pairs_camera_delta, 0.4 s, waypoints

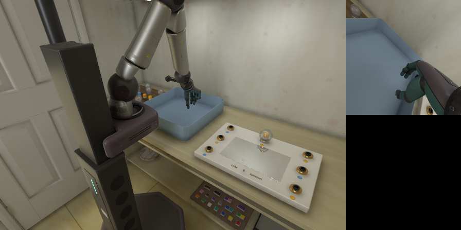R 102 -62 1063, 5 87 49, 51 -45 73, 42, tips 15 18 125, 23 75 125, 6 76 125, -10 40 66, -21 39 60. Base. Camera 606, -5 -87 -49

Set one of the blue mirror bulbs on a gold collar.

position x=-118 y=-58 z=+114 rotation rx=-0.3 ry=-6.5 rz=-3.7 grip=+1 thumb thumb_x=+0 thumb_y=-1 thumb_z=+0 index index_x=+0 index_y=+0 index_z=+0 middle middle_x=+0 middle_y=+0 middle_z=+0 ring ring_x=+0 ring_y=+0 ring_z=+0 little little_x=+0 little_y=+0 little_z=+0 | base forward=+0 left=+0 turn_left=+0.0
